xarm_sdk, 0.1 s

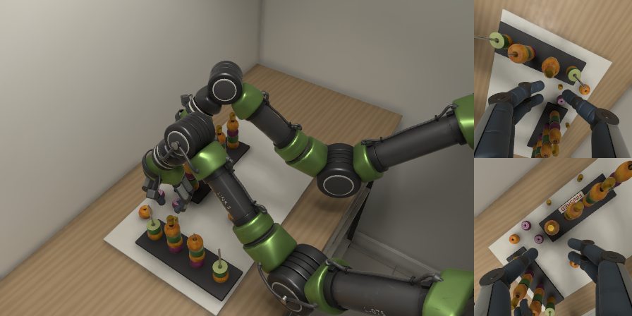R 705 -75 205, 18 -14 -97, -64 -76 -1, 46, tips 0 -32 145, 12 31 147, -12 31 147. L 684 71 178, -1 0 -100, 99 17 -1, 27, tips 0 23 145, 12 -22 146, -12 -22 146. Base. Camera 300 519 900, 30 -63 -71, -90 -43 0
right.set_servo_cartesian([704.8, -74.5, 205.3, -179.3, -13.0, -40.3])
right.set_gripper_position(307)
right.move_thumb(0.0, -31.9, 145.3)
right.move_index(11.5, 30.9, 146.6)
right.move_middle(-11.5, 30.6, 146.7)
left.set_servo_cartesian([684.5, 71.0, 177.6, -179.6, -0.3, 99.7])
left.set_gripper_position(183)
left.move_thumb(0.0, 22.7, 145.3)
left.move_index(11.5, -21.6, 146.2)
left.move_middle(-11.5, -21.6, 146.5)
base.move(0.0, 0.0, 0.0)

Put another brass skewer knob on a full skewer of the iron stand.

right.set_servo_cartesian([687.7, -141.0, 204.7, -180.3, -18.5, -40.0])
right.set_gripper_position(309)
right.move_thumb(0.0, -32.2, 145.3)
right.move_index(11.5, 31.1, 146.6)
right.move_middle(-11.5, 30.2, 146.7)
left.set_servo_cartesian([712.7, 36.9, 130.7, -180.0, 0.0, 99.8])
left.set_gripper_position(184)
left.move_thumb(0.0, 22.5, 145.4)
left.move_index(11.5, -21.7, 146.1)
left.move_middle(-11.5, -21.8, 146.4)
base.move(0.0, 0.1, 0.0)
